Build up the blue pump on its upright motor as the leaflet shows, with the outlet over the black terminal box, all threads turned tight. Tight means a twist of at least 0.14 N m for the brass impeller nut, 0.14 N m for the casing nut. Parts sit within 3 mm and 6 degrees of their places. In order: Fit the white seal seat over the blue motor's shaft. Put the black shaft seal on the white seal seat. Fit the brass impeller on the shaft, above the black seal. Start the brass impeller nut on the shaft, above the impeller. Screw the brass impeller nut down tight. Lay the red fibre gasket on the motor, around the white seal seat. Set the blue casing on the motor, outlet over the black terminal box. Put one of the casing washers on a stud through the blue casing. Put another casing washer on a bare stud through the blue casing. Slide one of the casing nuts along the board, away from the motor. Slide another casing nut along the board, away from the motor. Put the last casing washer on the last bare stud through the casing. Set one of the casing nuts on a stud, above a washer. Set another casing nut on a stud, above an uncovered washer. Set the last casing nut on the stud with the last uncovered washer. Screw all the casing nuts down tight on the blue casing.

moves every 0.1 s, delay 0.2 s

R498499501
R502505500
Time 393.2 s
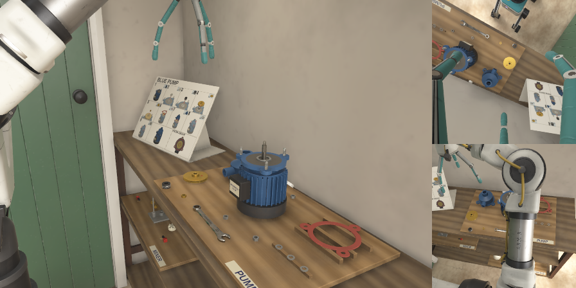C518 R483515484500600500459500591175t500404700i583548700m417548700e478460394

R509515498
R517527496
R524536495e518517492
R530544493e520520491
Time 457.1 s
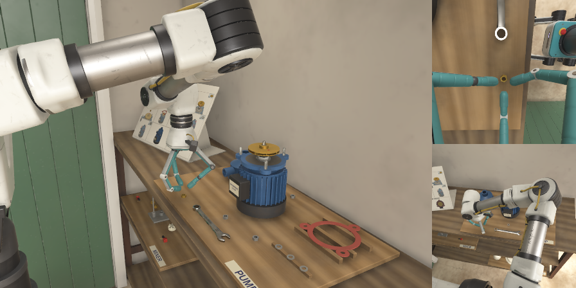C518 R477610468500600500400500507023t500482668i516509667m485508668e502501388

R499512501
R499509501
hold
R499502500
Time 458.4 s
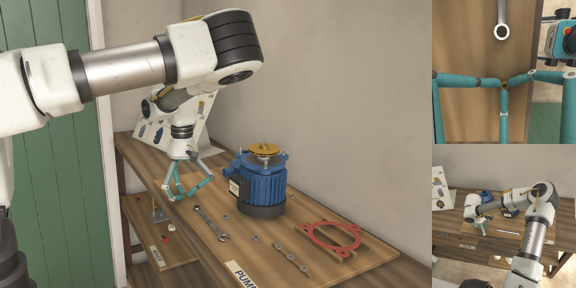C518 R478617468500600500400500507012t500488667i511507668m490505668e503505389

Rt500503497i495498496m505497496
Rt500503498i495498497m504497497
Rt500503499i495498498m504497498
hold
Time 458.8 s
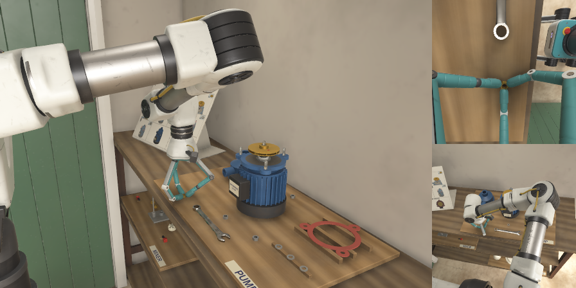C518 R478617468500600500400500507010t500489666i511506667m491505667e503505389

hold
R499494500e499494499
R499487500500499500500
R499475500500497499500
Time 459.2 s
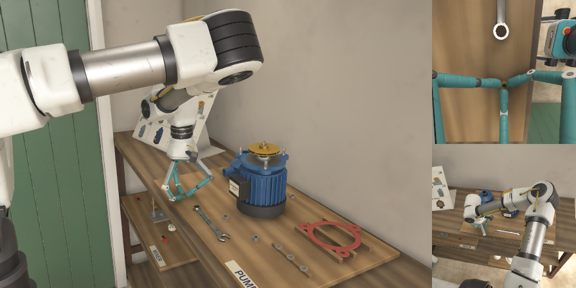C518 R478617468500600500400500507010t500489666i511506667m491505667e503505389

R501466499500495500500
R508456497500489500500
R515449496500483500500e499475479
R526446493500475500500
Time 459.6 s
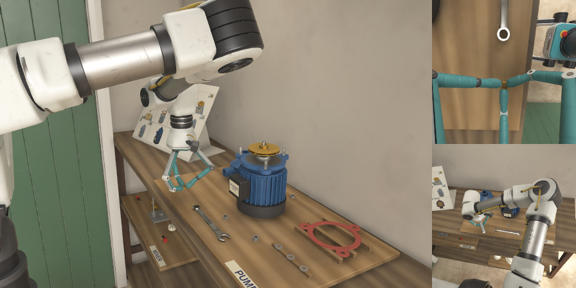C518 R478608468500600501400500502010t500489666i510506667m491505667e502500387

R536445491499470500500
R546448488499465500500
R551452486499463500500e502491472
R555457485499462500500
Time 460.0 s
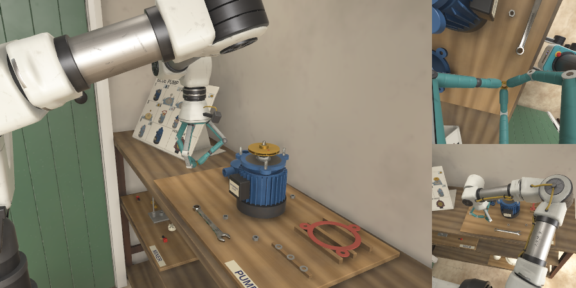C518 R489589465500600501404500471010t500489666i510506667m491505667e502492379

R556460485500463499500
R556464485500465499500
R555467485500469499500e502502487
R549473487499475499500e501502493
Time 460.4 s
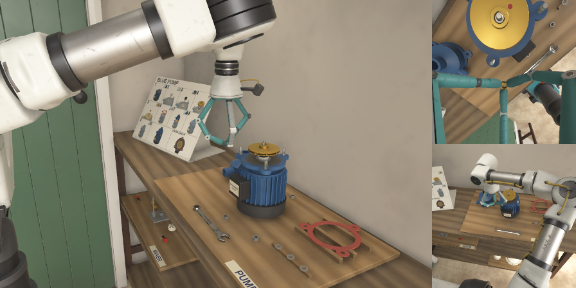C518 R509573460500600501428500431010t500489666i510506667m491505667e503490369

R542480489499481499500e501503497
R529494493499488499500e502507499
R518505495500493499500e503508499
R507508498e502506498
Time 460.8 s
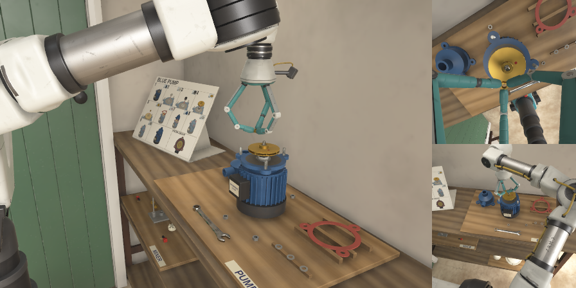C518 R527564455500600500452500412010t500489666i510506667m491505667e504491366

hold
hold
hold
R499502501
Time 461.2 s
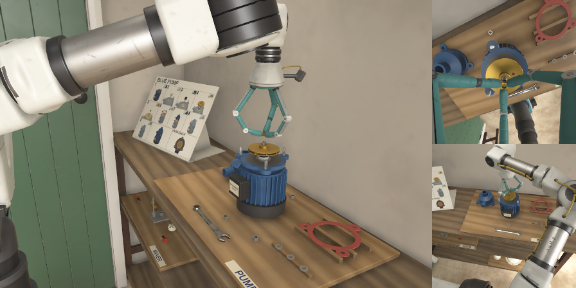C518 R531566454500600501455501411010t500489666i510506667m491505667e504492365

R499506500499500500500
R499508500
R499509500
R499508501
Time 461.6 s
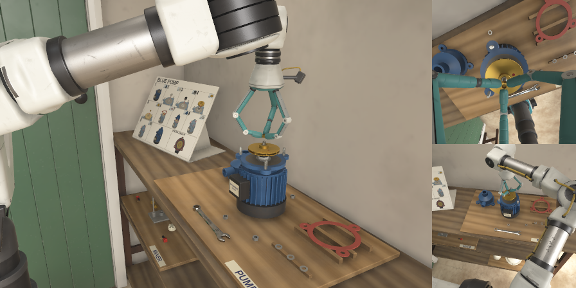C518 R531568454500600500455500411010t500489666i510506667m491505667e504493365

R499507500
hold
hold
Ri496499498
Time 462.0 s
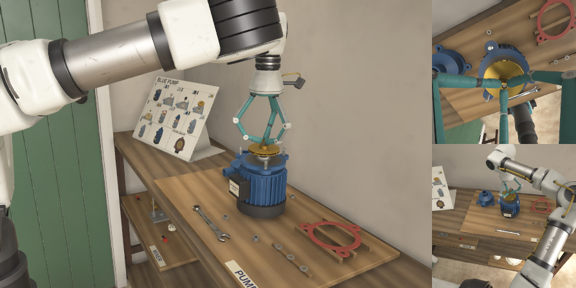C518 R531571454500600500455500411010t500489666i510506667m491505668e505495366

Rt500501500i497500499m504498498
hold
R499499501500504500500
R499499501500523500500e499497502
R498500501500545500500
R498499501500560500500m503497497e497491502
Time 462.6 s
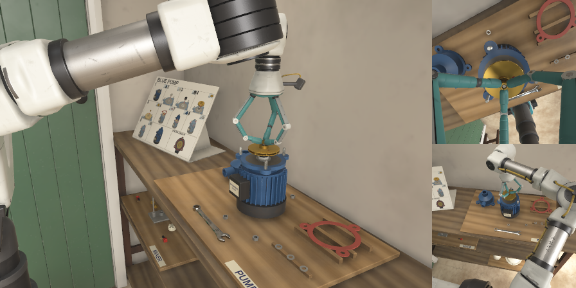C518 R531571454500600500452500412010t500489667i510506667m491505668e505495365

R498499501500565500500t500502499i497499498e496489502
R499499501500567500500m503496498
R499499500500567500500t500503499i496498498m504496498e496489503
R499499500500566500500
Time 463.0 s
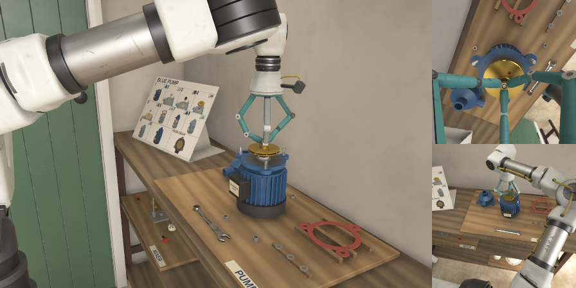C518 R531571454500600500406500467010t500489667i510506667m491505667e504491366

R498499500500566500500t500503498e494485504
R498500500500566500500
R498499501500567500500e494487504
R498499501500567500500e494487506
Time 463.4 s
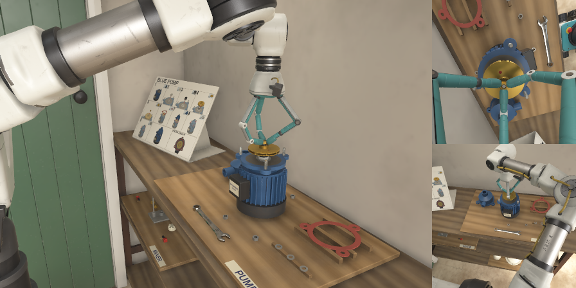C518 R531572454500600500412500548009t500489667i510506667m491505667e502487367

R498499500500567500500
R498499500500566500500e493486508
R498499500500566500500
R498499501499566500500e490484510
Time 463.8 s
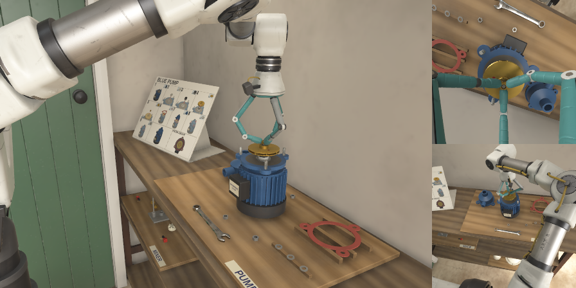C518 R531571454500600500477500597009t500489666i509506667m491505667e499481369

R498499501500567500500
R498499501500567499500e488482511
R498499501500566499500e492489508
R498499501499566500500e495495505
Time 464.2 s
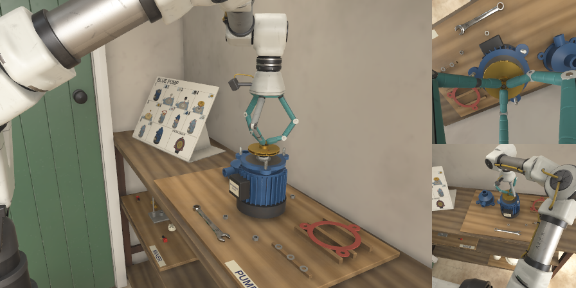C518 R531572454500600500557500582009t500489666i509506667m491505667e496475372

R498499501500566500500e501502501
R498499501500567500500e501502500
R498499501500567499500e501501500
R498499501500566500500e502503500
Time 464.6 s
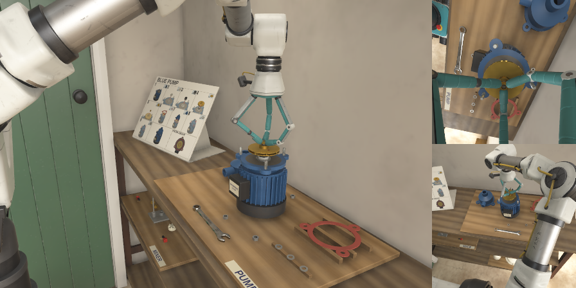C518 R531572453500600500599500513009t500489666i509506667m491505667e494472374

R498499501500566500500e500500501
R498499501500566500500e500501502
R498499501499563499500t500502499i498499499m504497498e499500503
R498499501499544499500t500501500i499499500m501499500
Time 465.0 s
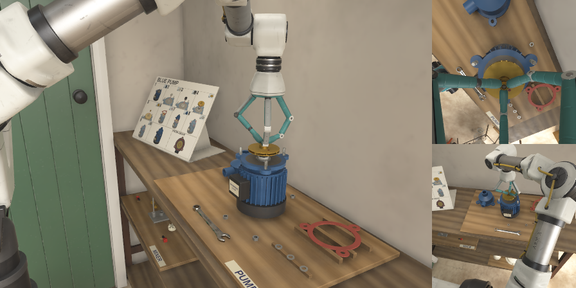C518 R531572453500600500576501435009t500489666i509506667m491505667e494472373

R499499501t500499500i500500499m499500500
R499499501500506500500t500498500i501500500m499500500
Rt500498500i501501500m498501500
Rt500497500i502501500m498501500
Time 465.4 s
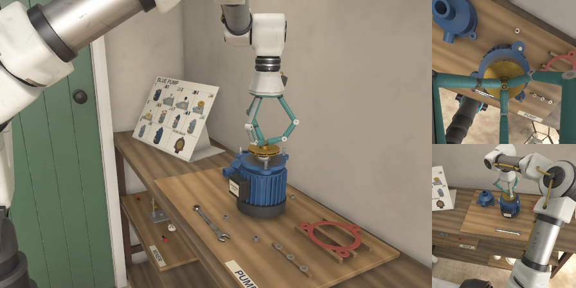C518 R531572454500600500537500407011t500488666i511507667m490506668e493471374

Rt500496500i504502500m495503500
hold
Rt500498501
Rt500499501
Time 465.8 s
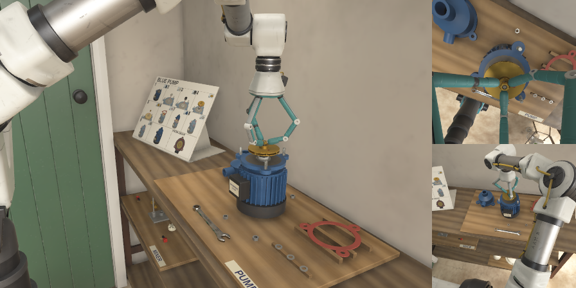C518 R531572454500600500536500407020t500484666i514508667m486508668e493471374

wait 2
R498499500500477500500
R498499500500454500500e511515492
R499500500500438500500
R499499501500434500500e512519491
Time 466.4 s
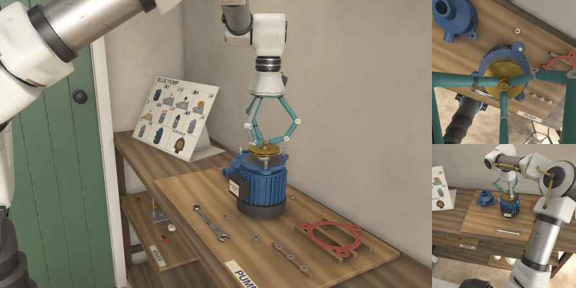C518 R531572454500600500543500410023t500483667i515509667m484509668e493472374

R499499501500434500500
R498499501500434500500e510518493
R499499500500434500500
R499499500500433500500e508516495
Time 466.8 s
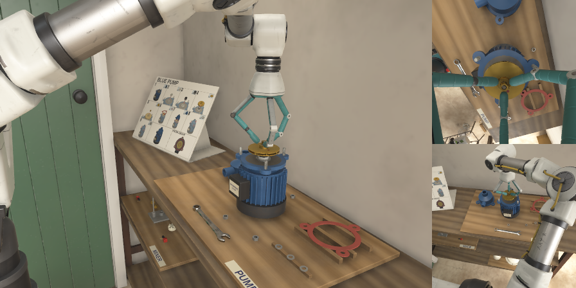C518 R531572454500600500595500468023t500483667i515509667m484509668e498478370

R499499500500433500500
R498498501500434500500
R498499501500434500500e507516498
R498499501500434500500
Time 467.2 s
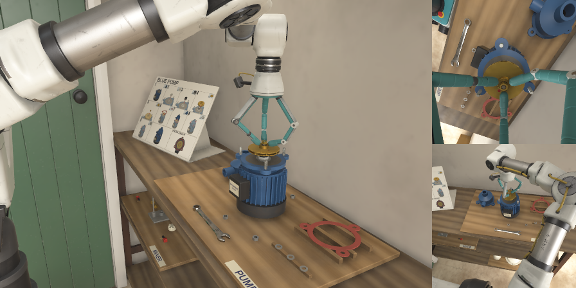C518 R531572454500600500587500549023t500483667i515509667m484509668e501484368

R499499500500433500500e506515498
R498499500500433500500
R499499500500433500500e505513500
R498499501500434500500
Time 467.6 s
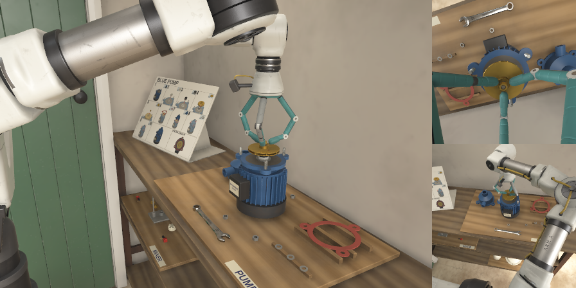C518 R531572454500600500522500598023t500483667i515509667m484509668e503489366

R499499501500434499500e504511501
R498499501500434499500
R498499500500434500500e503510499
R498498500500433500500
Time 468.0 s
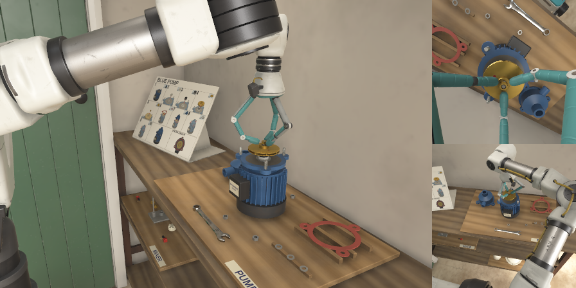C518 R531572454500600500442500582023t500483667i515509667m484509668e504494365

R499498500500433500500
R499499501500433499500e504512499
R499499501500434499500
R498499501500434500500e502509499
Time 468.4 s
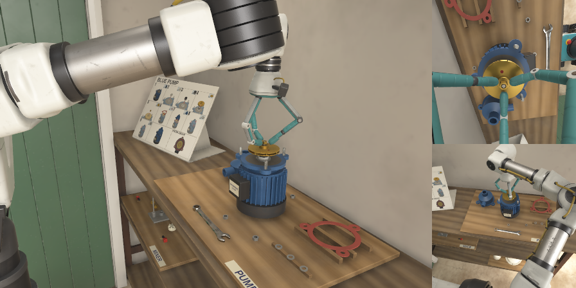C518 R531572454500600500401500511023t500483667i515509667m484509668e506498365

R498499500499434500500
R499499500500437500500t500503500i498499500m503498499e502508502
R498500501500457500500t500505500i496498500m505497499
R499499501500479500500t500505500i496498500
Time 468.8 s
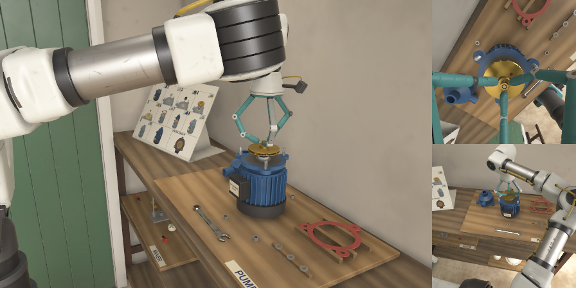C518 R531572454500600500425500434023t500483667i515509667m484509668e506501365

R498498500t500505500i496498500m504498500
Rt500505500i496497500m504498500
Rt500499500i501500500m504498500
Rt500502499i498499499m502499499
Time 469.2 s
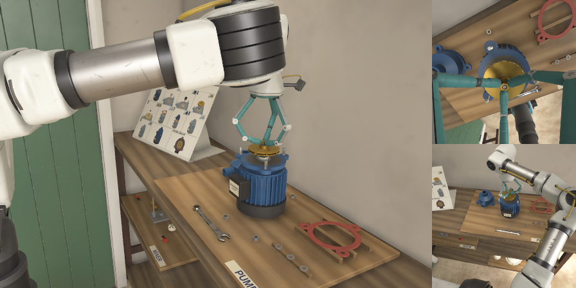C518 R531572454500600500455500411012t500488668i511507667m489506667e507502365

Rt500505497i495497497m504498497
R499499501500504499500t500504498i496498498m502499498
R499499500500523499500
R498499500500545499500e499495500
R498499500500560500500
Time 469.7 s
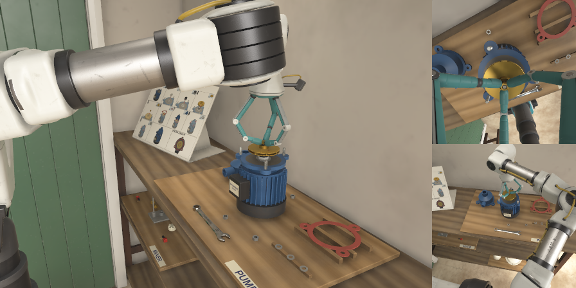C518 R531572454500600500452500412010t500490667i510506667m490506667e507502365

R498499501500565500500
R498499500500566500500i496498498m503498498e499493501
R498499500500566500500t500504498m503497498
R498498500500567500500i495498498e497489501
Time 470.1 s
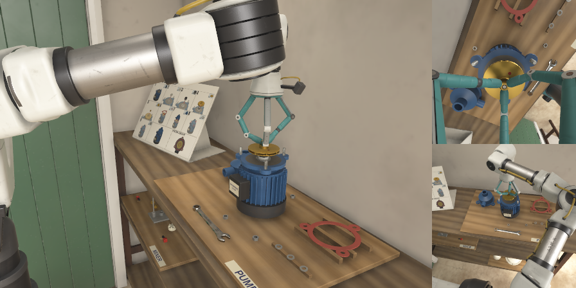C518 R531572454500600500406500467010t500489667i511506667m491506667e506500365

R498499501500567499500
R498499501500567499500e497490501
R498498501500566499500i496499498
R498498501500566500500e496488502
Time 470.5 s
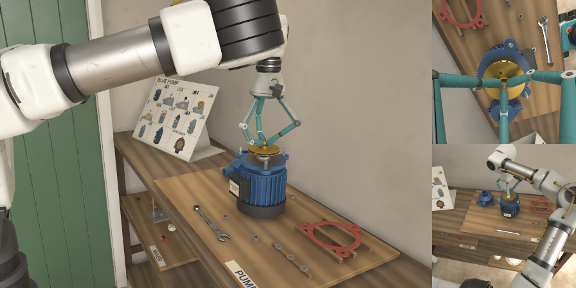C518 R531572454500600500412500548009t500489667i510505667m491505667e505496365

R498499501500566500500
R498499501500567500500
R498498501500567499500e496489503
R498499501500567500500
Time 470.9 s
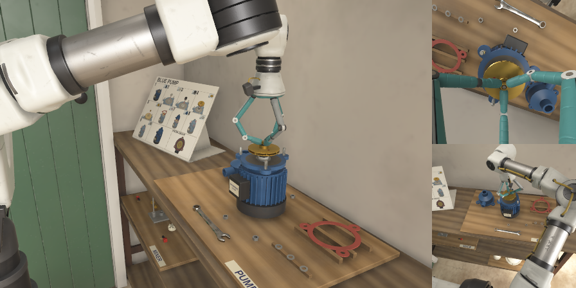C518 R531572453500600500477500597009t500489668i510506667m491505667e504492366

R498499502500566500500e495488503
R498499501500566500500
R498499501500566499500e494486504
R499499501500567499500
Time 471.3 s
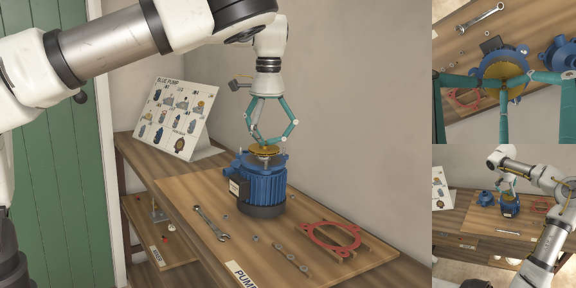C518 R531572453500600500557500582009t500489667i510506667m490505667e502488367

R499499501500567500500e493485506
R499499501500567500500
R499498501500566500500
R499499501500566500500e492486508
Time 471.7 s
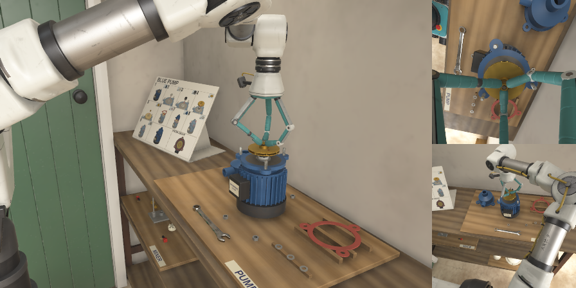C518 R531572453500600500599500513009t500490667i510506667m490505667e500482368

R499499501500566500500
R499499501500567499500e489483511
R499498501500563499500t500503498i497499498m503498498
R499498500500543500500t500501500i499499500m501499500
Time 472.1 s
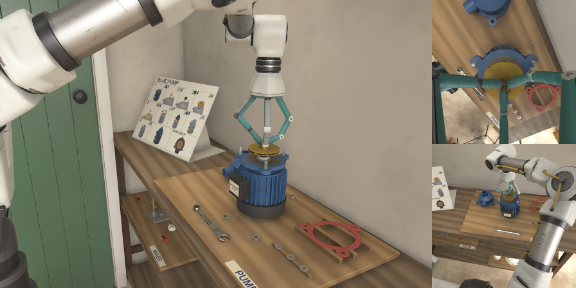C518 R531572454500600500576500435009t500490667i510506667m490506667e497477371

R499499500500521500500t500499500i501500500m499500500
R499499500t500498500m499500500
Rt500498500i501501500m498501500
Rt500498500i502502500m498501500
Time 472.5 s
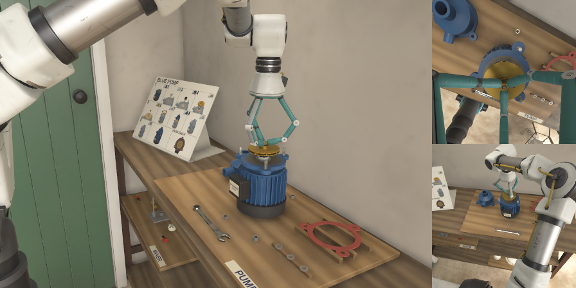C518 R531572454500600500537500407011t500489668i511506667m489506667e494472373

Rt500495500i505503500m496502500
Rt500495500i504502500
hold
hold
hold
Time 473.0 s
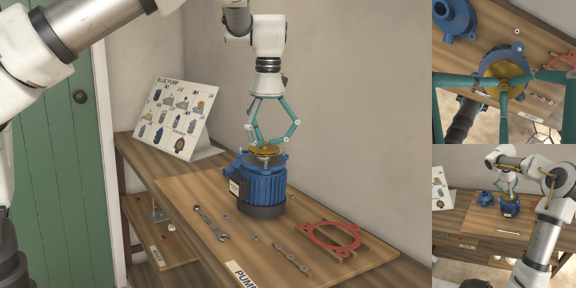C518 R531572454500600500537500407022t500483668i515509667m485508668e494472373

hold
R498499500500477500500e505507498
R498499501500454500500
R498499500499438500500e511517492
R499499500500435500500
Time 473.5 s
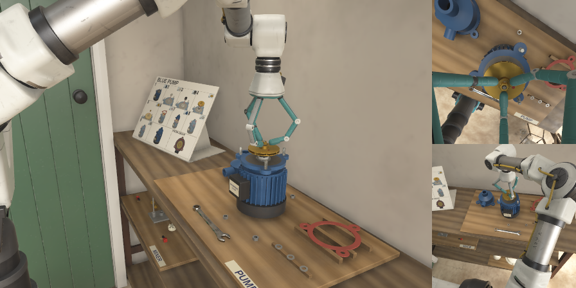C518 R531572454500600500551500414023t500482668i515509667m485509668e494473373

R499498500500434500500
R498499500500434500500e511520493
R499499501500433500500
R498499501500433500500e508516497
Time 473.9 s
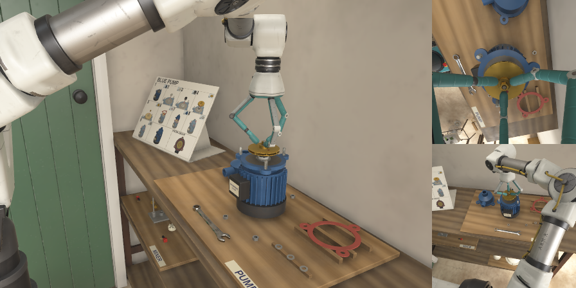C518 R531572454500600500598500478023t500482668i515509667m485509668e498479369

R499499501500434500500
R499499501500434500500e507516497
R498499500500434500500
R498499500500433500500e506514499
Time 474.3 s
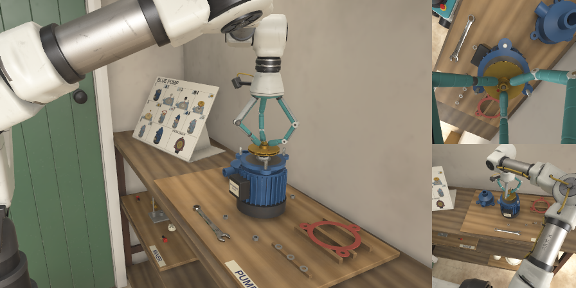C518 R531572454500600500582500558023t500482668i515509667m485509668e501485367

R498499500500433500500
R499499501500433499500e505513499
R499499501500434499500
R498499501500434500500e504512500
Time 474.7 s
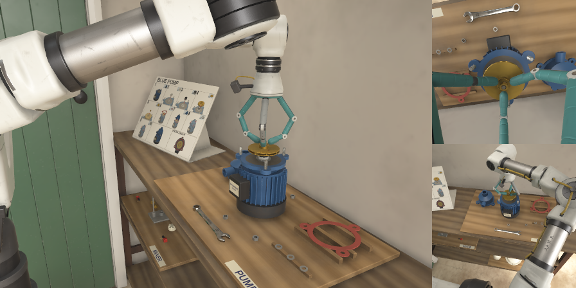C518 R531572454500600500511500599023t500482668i515509667m485509668e503490366

R498499500499434500500
R499499500499434500500e503511500
R499499500500433500500
R498498500500433500500e503510499
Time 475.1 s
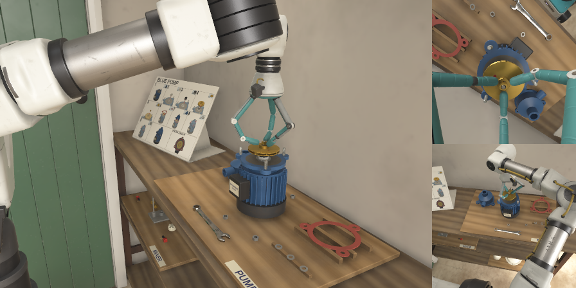C518 R531572454500600500434500575023t500482668i515509667m485509668e505494365

R498499501500434500500
R499499501500434499500
R498500501500434500500e503512500
R499499500500433500500
